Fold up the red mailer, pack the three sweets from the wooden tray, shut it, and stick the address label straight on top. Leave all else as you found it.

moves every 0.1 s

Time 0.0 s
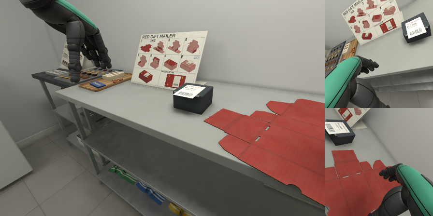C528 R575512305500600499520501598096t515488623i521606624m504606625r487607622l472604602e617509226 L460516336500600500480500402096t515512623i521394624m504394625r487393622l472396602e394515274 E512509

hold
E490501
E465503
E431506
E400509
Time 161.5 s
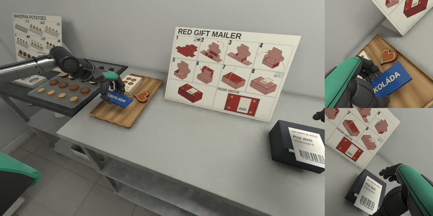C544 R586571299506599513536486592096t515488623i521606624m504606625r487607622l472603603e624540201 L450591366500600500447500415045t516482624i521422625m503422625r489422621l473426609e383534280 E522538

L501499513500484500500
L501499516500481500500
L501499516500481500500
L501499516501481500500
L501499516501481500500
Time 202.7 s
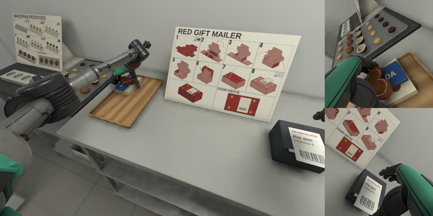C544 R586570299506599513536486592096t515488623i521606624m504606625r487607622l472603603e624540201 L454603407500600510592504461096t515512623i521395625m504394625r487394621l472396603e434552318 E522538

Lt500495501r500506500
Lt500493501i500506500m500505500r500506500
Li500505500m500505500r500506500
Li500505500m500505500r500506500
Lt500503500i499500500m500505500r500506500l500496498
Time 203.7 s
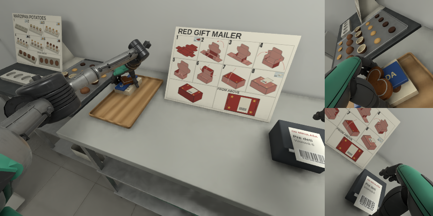C544 R586570299506599513536486592096t515488623i521606624m504606625r487607622l472603603e624540201 L453603407500600510592504461084t515504625i521406626m504405625r487406622l471395602e433552318 E522538

Lt500493501i500505500m500502500r500501500
Lt500493501i500506500m500502500l500501500
Lt500491501i500507501m500503500
Lt500490501i500508501m500504500r500502500
Lt500489501i500509501
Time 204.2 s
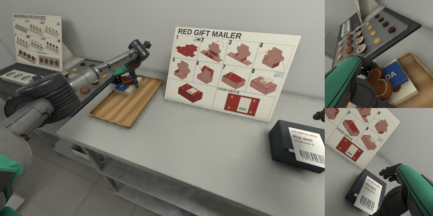C544 R586570299506599513536486592096t515488623i521606624m504606625r487607622l472603603e624540201 L454603407499600510592505461081t516502625i521406625m504406625r487406622l472396602e434552318 E522538

Lt499488501m500505500r500503500l501513507
Lt499486501i500510500
Lt500485501i499511500m500505500r500503500l500497499
Lt500483501i499512500m500506500r500504500l500501501
Lt501481501l500502501
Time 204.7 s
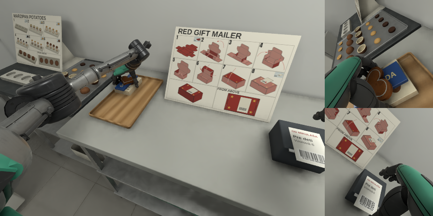C544 R586570299506599513536486592096t515488623i521606624m504606625r487607622l472603603e624540201 L454603407499600510592505461080t515502625i521408625m504407625r487407621l472405607e434552318 E522538

Lt501479501i500513501m500507500l500502501
Lt501478501r501504500l500502501
Lt500477501i500514501
Lt500476501i500515500m500507500l500501501
L500498500t500475500i500516500m500508500r500505500l500501501
L500494500
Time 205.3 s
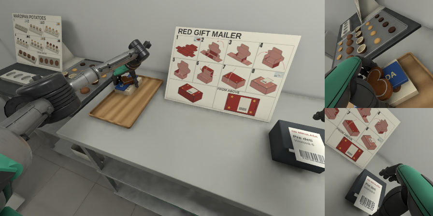C544 R586570299506599513536486592096t515488623i521606624m504606625r487607622l472603603e624540201 L454603407499600510592504461079t516502625i521408625m504407625r487408621l472409609e434552318 E522538

L501489500t500474500l500501500
L500484499l500502501
L500481499
L500475499
L500472500
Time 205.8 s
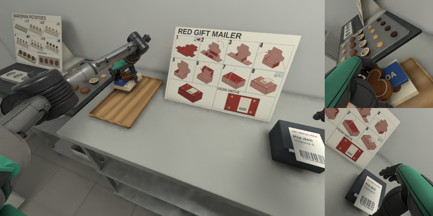C544 R586570299506599513536486592096t515488623i521606624m504606625r487607622l472603603e624540201 L454595407500600510592504461079t516502625i521408625m504408625r487408621l472412610e433550318 E522538

L500470500
L500474499
L500485499
hold
hold
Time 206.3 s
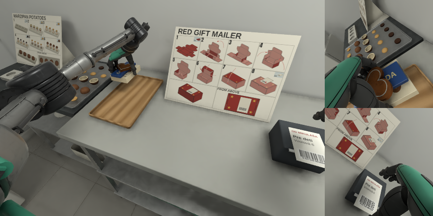C544 R586570299506599513536486592096t515488623i521606624m504606625r487607622l472603603e624540201 L454586407500600510592504461079t516502625i521408625m504408625r487408621l472412610e432546319 E522538

L500499500
hold
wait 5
L503494488500508500500
L505489477500515500500e464500489
L505486471500519500500
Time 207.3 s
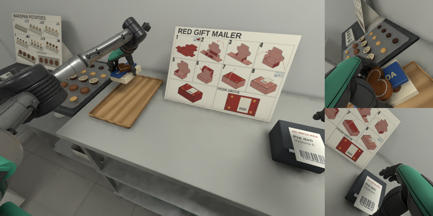C544 R586571299506599513536486592096t515488623i521606624m504606625r487607622l472603603e624540201 L455584402500599510587505452079t516502625i521408625m504408625r487408621l472412610e425547316 E522538

L506487470500520500500
L507488470499520500500
L508488472499520500500
L512490475499520500500
L516493477499519500500
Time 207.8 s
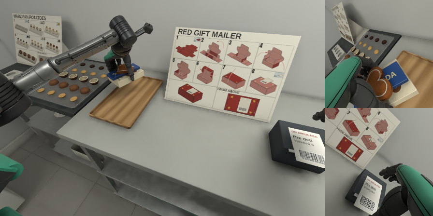C544 R586571299506599513536486592096t515488623i521606624m504606625r487607622l472603603e624540201 L459579388503599510565505424079t516502625i521408625m504408625r487408621l472412610e409546309 E522538

L519495479499519499500
L521496481500520499500
L521497482500520500500
L522497482499519500500t499474501l500499500
L522497482499519500500e494496496
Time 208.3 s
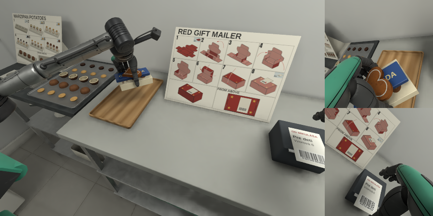C544 R586571299506599513536486592096t515488623i521606624m504606625r487607622l472603603e624540201 L470577379507600507535504407079t516502625i521408625m504408625r487408621l472412610e404545305 E522538

L523498482500519500500e494496496
L522497483500519500500
L522498483500519500500
L522497482500520499500
L522497482499520499500
